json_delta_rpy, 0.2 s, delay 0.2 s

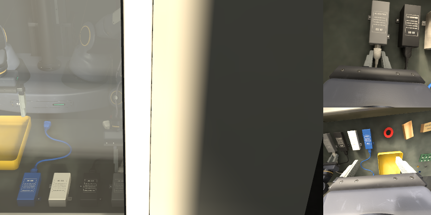R 512 -37 267, 0 0 -100, 0 -100 0, 110. L 459 289 20, 49 0 -87, 0 -100 0, 22. Camera 1757 356 1106, -83 3 -55, 2 100 3

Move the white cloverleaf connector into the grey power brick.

{"right": {"position": {"x": 0.5, "y": -0.1, "z": 0.0}}, "left": {"position": {"x": 0.2, "y": -0.1, "z": 0.0}, "grip": 0.00}}
